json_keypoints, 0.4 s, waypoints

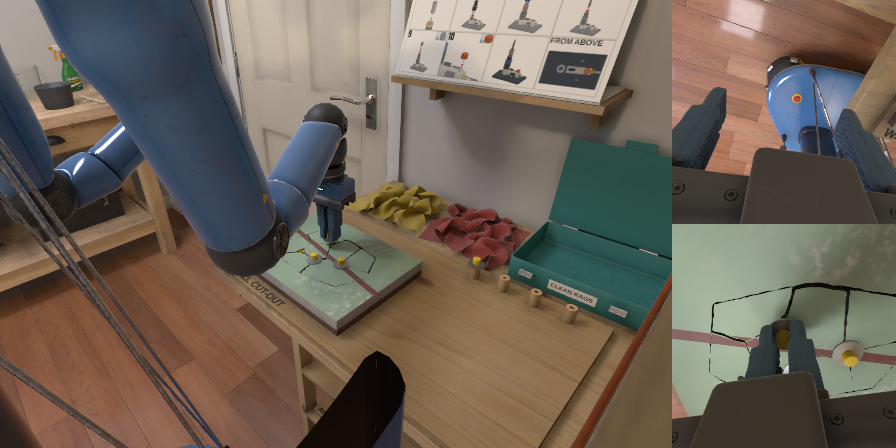R 485 -47 878, 0 0 -100, 5 -100 0, 12. L 400 260 911, 0 0 -100, 0 -100 0, 94. Base. Camera -60 -523 1318, 66 56 -50, 63 -78 -4
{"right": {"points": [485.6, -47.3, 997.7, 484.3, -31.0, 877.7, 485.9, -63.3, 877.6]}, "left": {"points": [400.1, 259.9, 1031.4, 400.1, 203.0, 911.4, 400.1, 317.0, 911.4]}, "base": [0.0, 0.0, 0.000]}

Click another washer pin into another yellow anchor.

{"right": {"points": [485.9, -46.9, 980.8, 485.1, -36.5, 860.8, 486.1, -56.9, 860.8]}, "base": [-0.1, 0.0, 0.000]}
